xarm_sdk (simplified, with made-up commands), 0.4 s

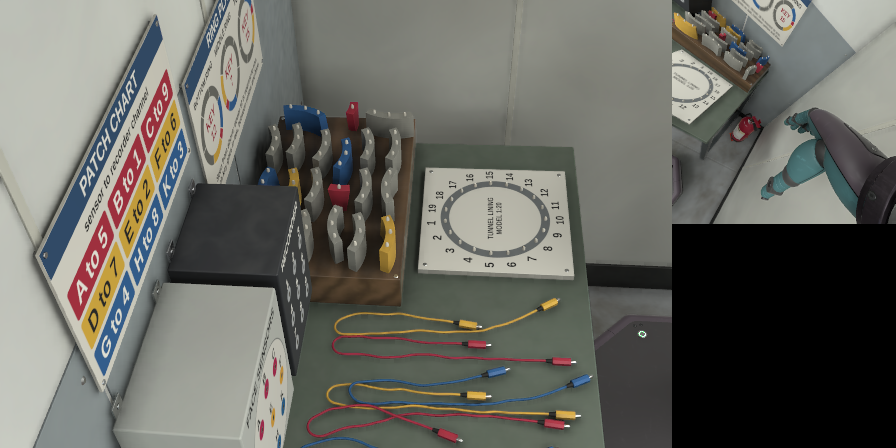R 255 -368 279, 0 0 -100, 100 0 0, 96, tips 15 -12 123, 21 106 124, 4 106 125, -13 107 122, -28 104 102. Base. Camera 521 1103 1064, 13 -69 -71, -99 -12 -7
arm.set_servo_cartesian([254.9, -368.0, 279.3, 179.8, -0.2, 90.0])
arm.set_gripper_position(850)
arm.move_thumb(14.9, -12.0, 123.1)
arm.move_index(21.1, 105.6, 124.2)
arm.move_middle(3.9, 106.3, 125.3)
arm.move_ring(-12.5, 106.7, 121.6)
arm.move_little(-28.1, 104.4, 102.2)
base.move(0.0, 0.0, 0.0)

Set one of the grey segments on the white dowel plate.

arm.set_servo_cartesian([258.6, -364.6, 279.8, 180.0, 0.0, 90.0])
base.move(0.9, 1.4, 0.1)
